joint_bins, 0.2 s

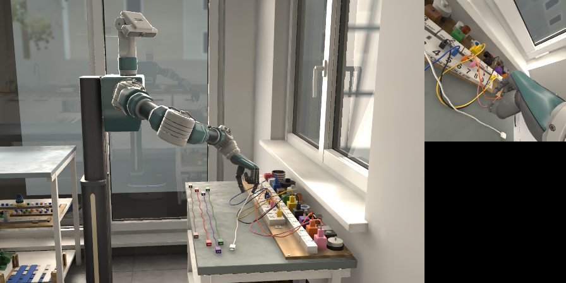R joints 69 62 -93 118 29 -81 76, 501 -266 930, -4 -27 -96, 97 -24 3, 11, tips 15 28 124, 15 65 125, 6 44 75, -10 40 66, -21 39 59. Torso joints 767. Base. Camera 187 -1806 1434, 11 97 -20, 99 -11 1

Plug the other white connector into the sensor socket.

124 148 126 134 119 133 119 31 128 128 128 128 128 128 128 128 128 128 128 128 128 128 128 128 128 128 128
